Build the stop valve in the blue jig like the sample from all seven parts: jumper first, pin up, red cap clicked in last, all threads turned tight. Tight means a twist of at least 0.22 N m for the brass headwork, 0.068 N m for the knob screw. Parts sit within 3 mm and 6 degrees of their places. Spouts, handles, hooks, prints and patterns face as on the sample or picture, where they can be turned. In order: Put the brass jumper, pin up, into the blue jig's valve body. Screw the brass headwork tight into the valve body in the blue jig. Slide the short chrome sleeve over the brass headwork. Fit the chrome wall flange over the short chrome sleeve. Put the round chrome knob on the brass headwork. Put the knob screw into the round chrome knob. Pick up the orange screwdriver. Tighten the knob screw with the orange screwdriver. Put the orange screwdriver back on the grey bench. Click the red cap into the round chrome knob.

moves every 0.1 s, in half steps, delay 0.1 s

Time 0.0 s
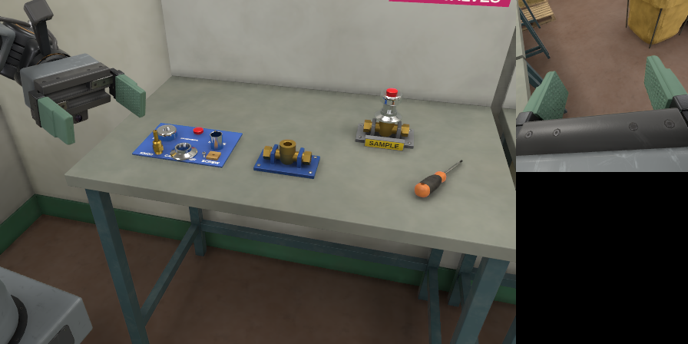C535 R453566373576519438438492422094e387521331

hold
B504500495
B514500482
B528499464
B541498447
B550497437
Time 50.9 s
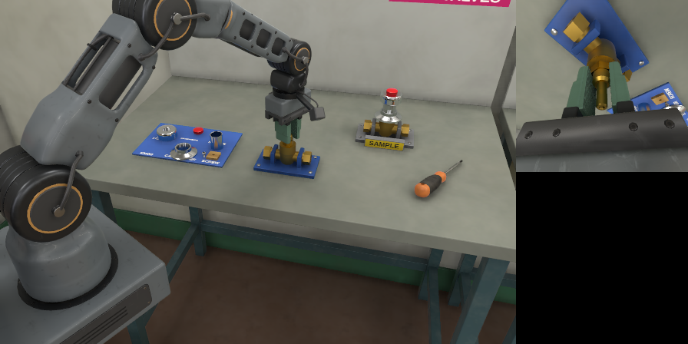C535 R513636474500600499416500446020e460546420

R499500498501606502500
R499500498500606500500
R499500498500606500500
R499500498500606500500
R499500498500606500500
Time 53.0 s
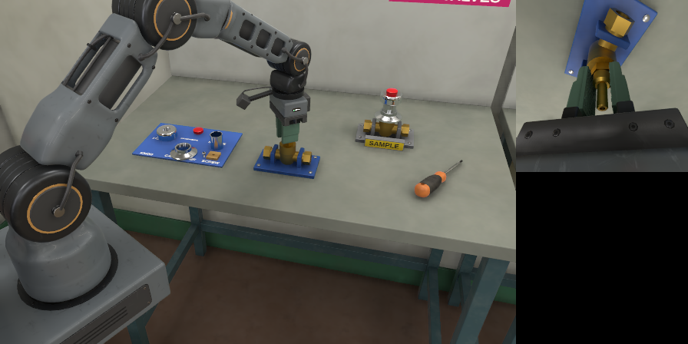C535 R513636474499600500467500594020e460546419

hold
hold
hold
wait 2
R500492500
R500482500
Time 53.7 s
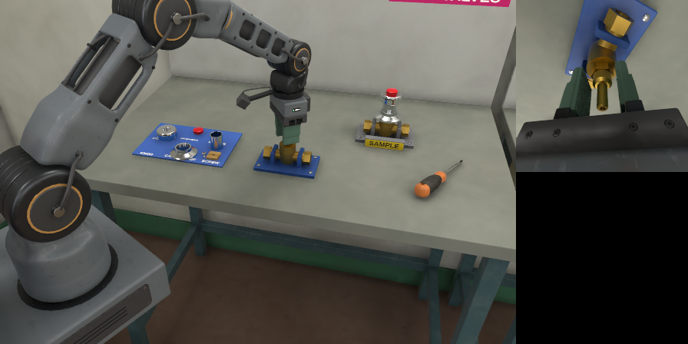C535 R513636474499600500468500595032e460546419

R500468500
R500458500500498500500
R494452499498490497500
R488458501494480495514
R480474503487466490500
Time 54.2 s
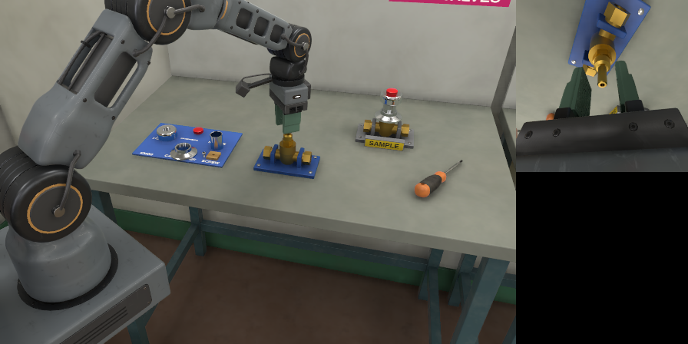C535 R512625474502600498461503592032e457542417

R474490505482454486500
R466500508478442484500
R463506508477436482500
R463510508477434482500
R463510508475432484500
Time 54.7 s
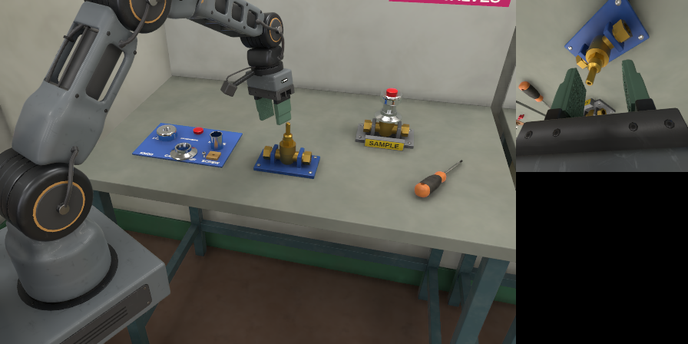C535 R504625475519597486425523562046e448539420

R463510510475432484500
R461510512474432485500
R461508512474432485500
R463508510474430485500
R464510512472430486500
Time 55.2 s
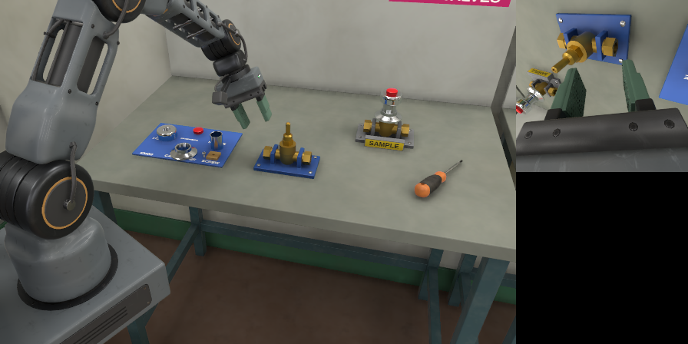C535 R494627478543589484410543499046e440536421

R462510513472432486500
R462510513473434488500
R462508513473436488500
R462508513473436488500
R462508513472434486500
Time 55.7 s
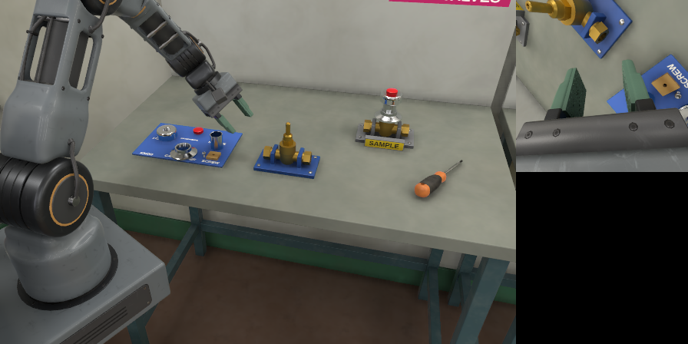C535 R484630481560580496437545437046e433534421

R462508513472434486500
R464508515472436486500
R462510516471436484500
R461510514471434484500
R460510513471434484500
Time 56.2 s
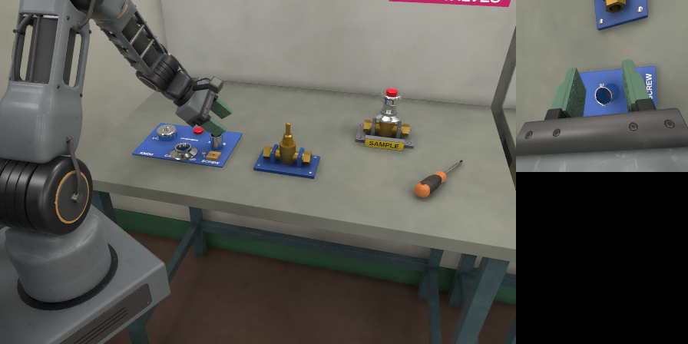C535 R473632485567572515493527404046e427533420

R461508514472436483500
R465508514475442484500
R468508511479450488500
R478506507484464492500
R486502505491478494500
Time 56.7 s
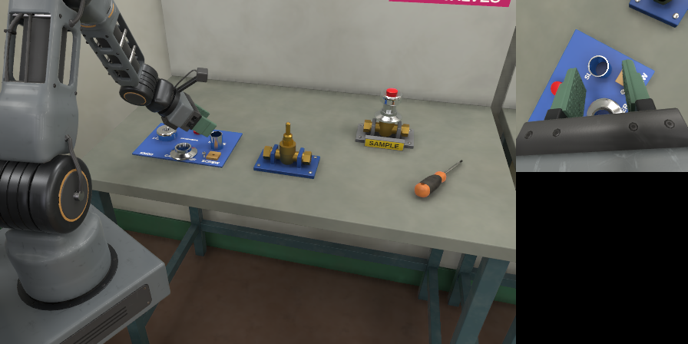C535 R464634488563569535546503411046e425532419

R492500503496490498500
hold
R500502500500500500500
hold
hold
